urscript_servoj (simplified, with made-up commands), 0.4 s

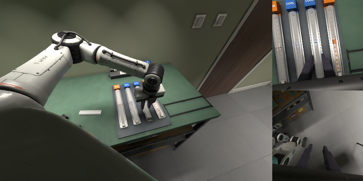R joints 114 102 -97 135 -82 105 30, 259 -400 152, 0 0 -100, 8 -100 0, 38. L joints 93 35 -104 110 79 -82 122, 442 153 40, 13 12 -98, 70 -71 1, 28. Torso joints 387. Base. Head 30 46. Camera 140 40 497, 60 35 -72, 50 -87 0
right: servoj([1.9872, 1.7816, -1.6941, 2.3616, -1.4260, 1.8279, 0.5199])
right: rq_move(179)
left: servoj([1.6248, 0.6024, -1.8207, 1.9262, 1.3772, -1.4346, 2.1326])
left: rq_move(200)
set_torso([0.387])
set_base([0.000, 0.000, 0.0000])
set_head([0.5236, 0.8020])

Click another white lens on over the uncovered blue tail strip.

right: servoj([1.9872, 1.7777, -1.6943, 2.3598, -1.4253, 1.8280, 0.5220])
left: servoj([1.6160, 0.5979, -1.8248, 1.9045, 1.3745, -1.4348, 2.1177])
left: rq_move(255)
